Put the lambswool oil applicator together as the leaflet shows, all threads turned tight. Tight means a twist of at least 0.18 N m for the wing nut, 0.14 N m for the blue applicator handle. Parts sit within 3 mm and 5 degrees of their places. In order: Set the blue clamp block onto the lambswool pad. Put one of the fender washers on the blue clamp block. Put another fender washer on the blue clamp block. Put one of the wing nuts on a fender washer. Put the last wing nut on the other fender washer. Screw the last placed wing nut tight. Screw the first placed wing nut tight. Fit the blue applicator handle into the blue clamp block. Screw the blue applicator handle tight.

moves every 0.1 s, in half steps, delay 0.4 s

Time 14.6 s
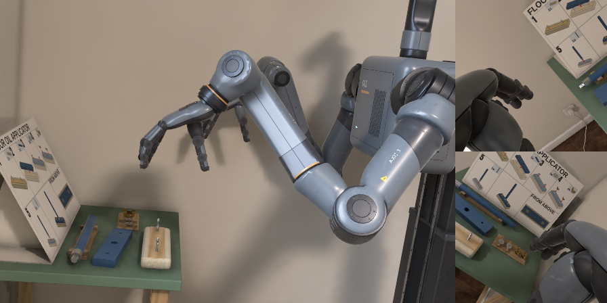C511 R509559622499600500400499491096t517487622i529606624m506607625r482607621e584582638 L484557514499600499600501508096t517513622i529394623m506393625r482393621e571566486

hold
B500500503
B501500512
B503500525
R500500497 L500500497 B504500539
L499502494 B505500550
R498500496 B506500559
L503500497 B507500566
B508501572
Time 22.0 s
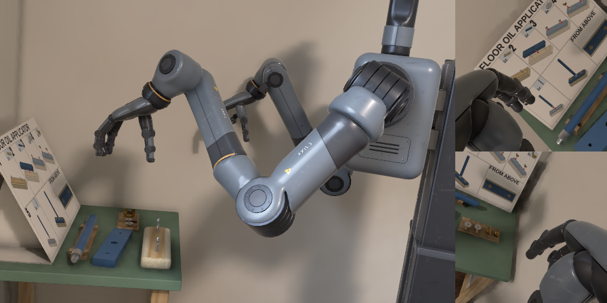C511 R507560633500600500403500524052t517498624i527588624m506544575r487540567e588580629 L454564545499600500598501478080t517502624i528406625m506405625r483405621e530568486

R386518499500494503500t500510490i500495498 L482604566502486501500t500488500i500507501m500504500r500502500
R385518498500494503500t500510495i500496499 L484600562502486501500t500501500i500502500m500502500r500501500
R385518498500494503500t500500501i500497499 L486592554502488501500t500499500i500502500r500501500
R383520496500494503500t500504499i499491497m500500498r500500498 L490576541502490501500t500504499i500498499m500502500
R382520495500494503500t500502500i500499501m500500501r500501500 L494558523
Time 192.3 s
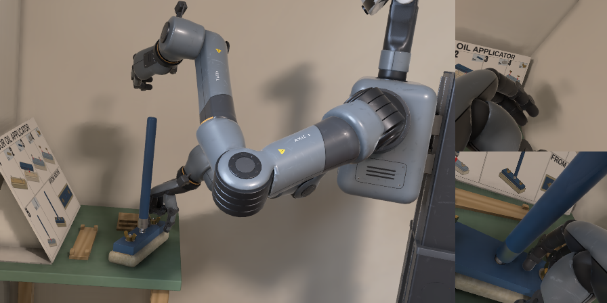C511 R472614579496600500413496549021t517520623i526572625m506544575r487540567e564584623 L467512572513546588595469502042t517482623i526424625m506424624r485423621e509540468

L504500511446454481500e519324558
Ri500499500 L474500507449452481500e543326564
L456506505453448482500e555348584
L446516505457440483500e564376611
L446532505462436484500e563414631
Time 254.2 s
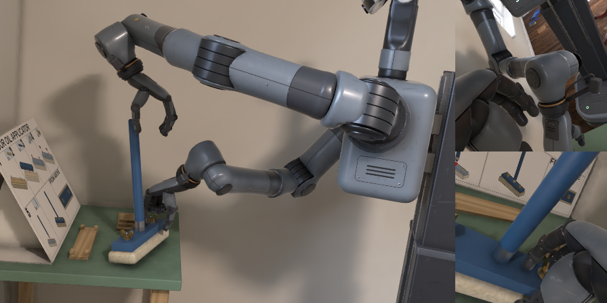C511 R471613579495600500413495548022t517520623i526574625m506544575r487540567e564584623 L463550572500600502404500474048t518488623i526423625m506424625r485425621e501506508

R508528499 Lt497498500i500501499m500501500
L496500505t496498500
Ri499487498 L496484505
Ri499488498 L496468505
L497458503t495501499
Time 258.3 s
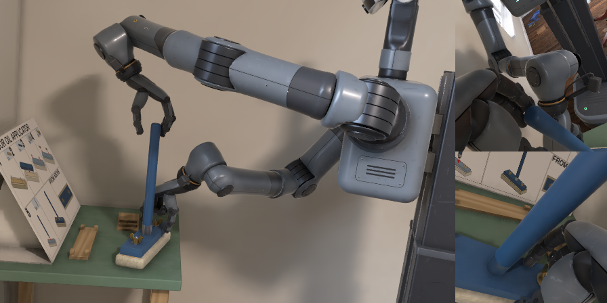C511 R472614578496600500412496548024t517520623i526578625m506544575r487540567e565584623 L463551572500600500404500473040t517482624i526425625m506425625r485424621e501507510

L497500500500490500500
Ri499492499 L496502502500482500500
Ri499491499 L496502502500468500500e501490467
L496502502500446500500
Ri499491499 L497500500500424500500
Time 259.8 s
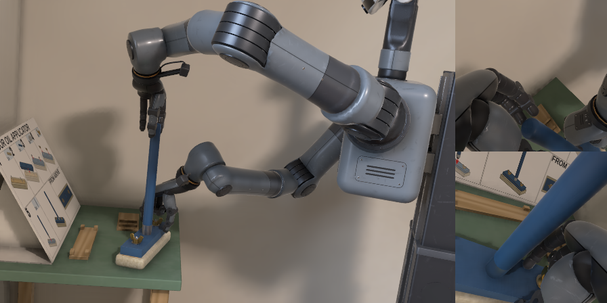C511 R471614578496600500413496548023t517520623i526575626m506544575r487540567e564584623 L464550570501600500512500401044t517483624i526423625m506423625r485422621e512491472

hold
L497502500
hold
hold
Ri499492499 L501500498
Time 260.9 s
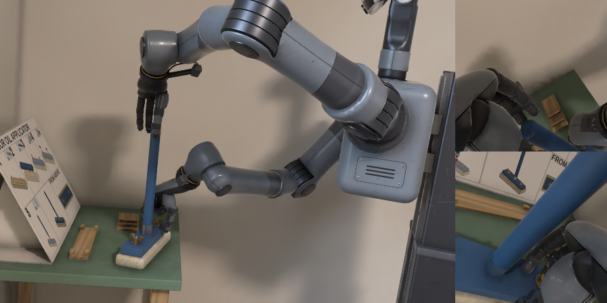C511 R472614579496600500413497549019t517520623i525568624m506544575r487540567e564584623 L465549569500600500523500403044t517483624i526423625m506423625r485422621e514489471

Ri500499500 L499504502
Ri500500501 L499506502i499506500m500505500r500505500
Ri500500501 Lt500496500i499506500m500505500r500505500
Ri500501501 Lt500496500i499506500m500505500r500505500
Ri500502501 Lt500496500i499506500m500505500r500506500
Ri500502501 Lt500495500i499506500m500505500r500506500
Ri500503501 Lt500496500i499506500m500505500r501506500
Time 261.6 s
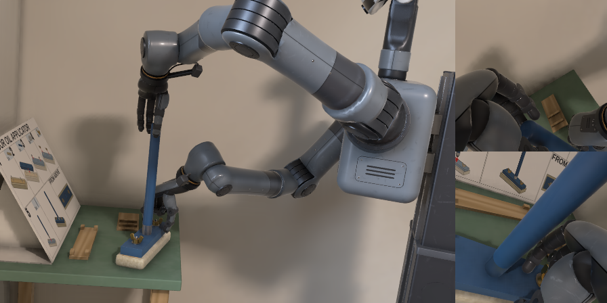C511 R472614578496600500413497549019t517520623i526569624m506544575r487540567e564584623 L465550570500600500523500403031t517477624i526430625m506429625r485429621e514489471

Ri500503501 Lt500501500i499507500m500505500r501506500
Ri500504501 Lt500501500i500501499m500505500r501506500
Lm500505500r501506500
Ri500505501 Li500500499m500505500r501506500
Lt501492498i499506499m500501499
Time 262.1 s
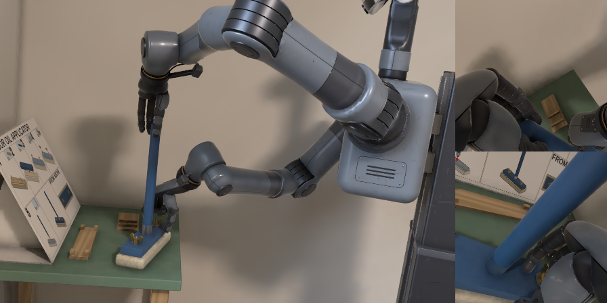C511 R472614578496600500413497549020t517520623i526570624m506544575r487540567e564584623 L466550570500600500523500403019t517474624i525438626m506437625r486438621e514489471

Ri500505502 Lt502481495i499512497m500503498
Ri500506502 Lt503471490i499517494m500507496
Lt502477493i499515495m500506497
Ri501507501 Lt502480494i499514495
hold
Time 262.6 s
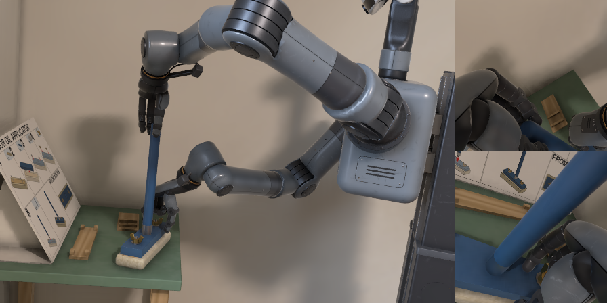C511 R472614578496600500413497549020t517520623i526570625m506544575r487540567e564584623 L466550570500600500523500403016t517472623i525439625m506440625r487446621e514489471

hold
Ri501507501
hold
Ri501508501 L493504502
Ri501508502
hold
Ri501508502
hold
Ri501509501
L493504502500506500500
L493504502500512500500
L493504502500514500500t503478493i499515495m500507497
L495504503501514498500t503475492i499516494
Ri501509501 L495504503501514498500t503472490i499518493m500508497
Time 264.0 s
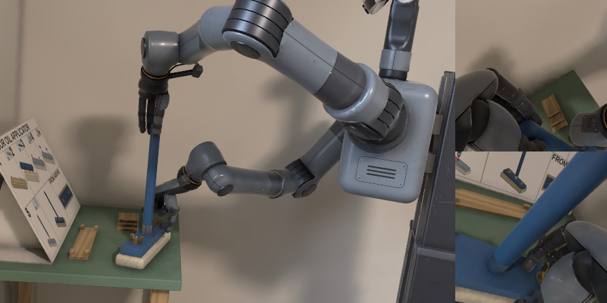C511 R473614578496600500413497549021t517520623i526572625m506544575r487540567e565584623 L466550570500600500523500403015t516472623i525439625m506440624r487446621e513489471

L493504502500516500500t503471489i498519492m500508496
L495504503498516499500t502471489
Ri501510502 L495504503498514499500t501472489
L496502502500510500500
L494504501500500500500
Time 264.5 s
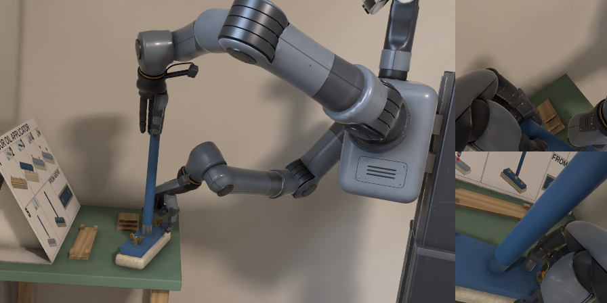C511 R473614578497600500413497549021t517520623i526572625m506544575r487540567e565584623 L465550570500600501511501401015t518471624i525439625m506441624r487446621e512492471

hold
hold
hold
Lt499472489
Ri501511501 Lt499476492i499518493m500507497
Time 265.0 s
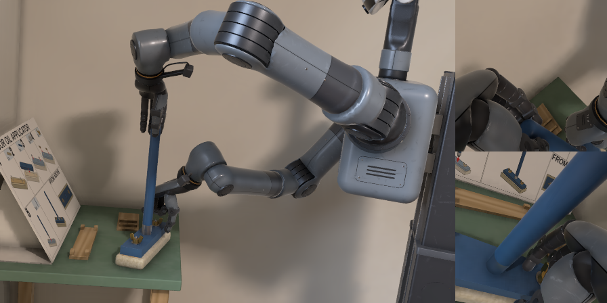C511 R473614578496600500413497549021t517520623i526572625m506544575r487540567e565584623 L465550569500600500504500400014t519471623i525438625m506441624r487446621e511493472

Lt499488497i499508498m500503499
Lt501500500i500499500m500499500
L495504503t500501500r500499500
Lt500501500i500499500m500498500r500498500
Ri501511501 Lt500501500i500498500m500498500r500497500
Lt500503500i500496500m500496500r500495500
Lt499508499i501491499m500489499r499490499
Lt498513499i501487499m500487500r498479500
Ri501511501 Lt498509500m500487501
Lt498504500r499489500
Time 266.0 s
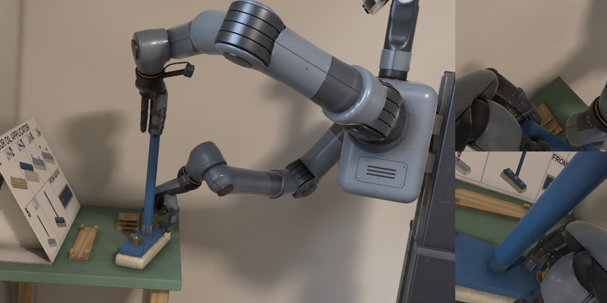C511 R473614578496600500413497549021t517520623i526572625m506544575r487540567e565584623 L466550570500600500504500400021t519474624i525436625m506438625r487443621e511493472

Lt499500500m500497500
hold
hold
hold
hold
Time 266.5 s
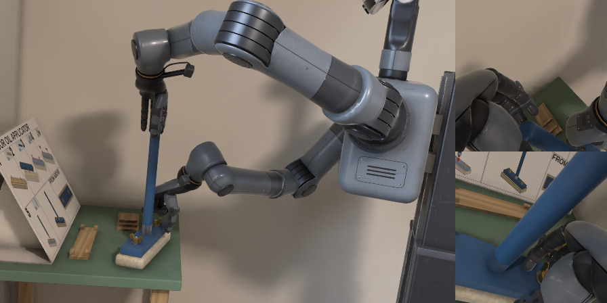C511 R473614578497600500413497548021t517520623i526573625m506544575r487540567e565584623 L466550570500600500504500400046t517485623i526422624m506422625r485422621e511493472

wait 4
L493502502
L493488502
R499524504 L493470502
R501508506 L493444499
R504482508 L494422498e512474502
R522460521 L502410486e518470494
R550442537i500496500 L516402469e525472479
R576446553i499491499 L533416442e536480457
R589454561i499491499 L544440419
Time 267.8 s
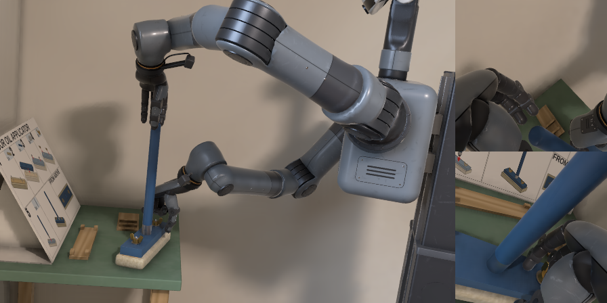C511 R473613579498600500413498548024t517520623i526579626m506544575r487540567e564584623 L465541569500600500504500400046t517485623i526422624m506422625r485422621e513490472

R591464566 L547470403
R584470562 L548492399
R568476549 L544510404
R551482535e543496530 L542520415
R530490523 L530532439
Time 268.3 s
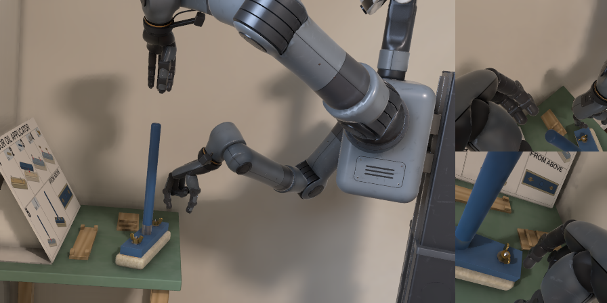C511 R490601591499600499412499548022t517520623i526574625m506544575r487540567e578587635 L472520555499600501504501400046t517485623i526422624m506422625r485422621e524486459

R512496510 L516540469
L505532488
L500516497
hold
hold
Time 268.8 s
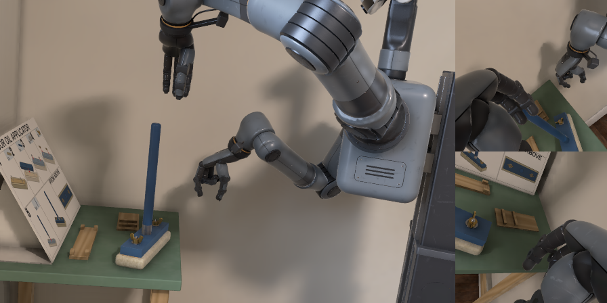C511 R504595601499600500413500548022t517520623i526573625m506544575r487540567e589587641 L482525534499600501504501400046t517485623i526422624m506422625r485422621e538491444

hold
hold
hold
L503498500
hold
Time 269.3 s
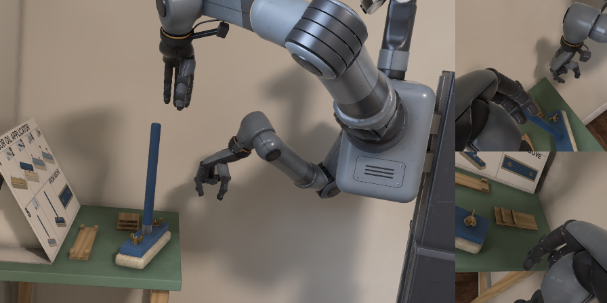C511 R504596601500600500413500548022t517520623i526573625m506544575r487540567e588587641 L483528534500600500504500400046t517485623i526422624m506422625r485422621e538491444

hold
hold
hold
hold
hold
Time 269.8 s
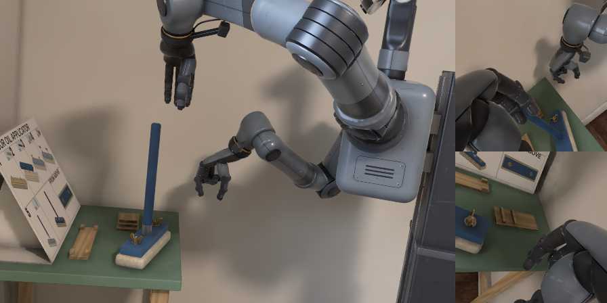C511 R504596601500600500413500548022t517520623i526573625m506544575r487540567e588587641 L483527533500600500504500400046t517485623i526422624m506422625r485422621e538491444

hold
hold
L502500501
hold
hold
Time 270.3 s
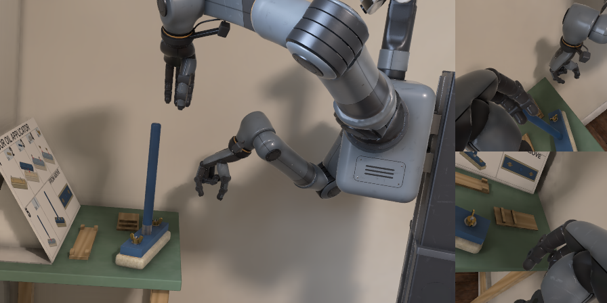C511 R503596601500600500413500548022t517520623i526573625m506544575r487540567e588587641 L483527533500600500504500400046t517485623i526422624m506422625r485422621e538491444

hold
hold
hold
hold
hold
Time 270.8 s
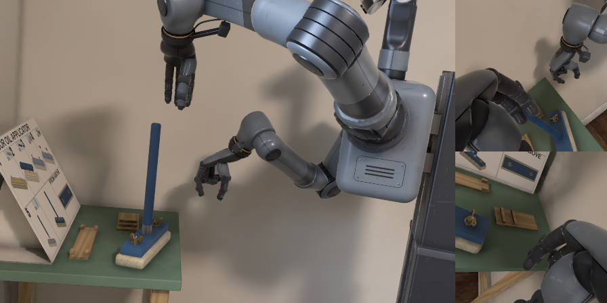C511 R504596601500600500413500548022t517520623i526573625m506544575r487540567e588587641 L483527533500600500504500400046t517485623i526422624m506422625r485422621e538491444

done
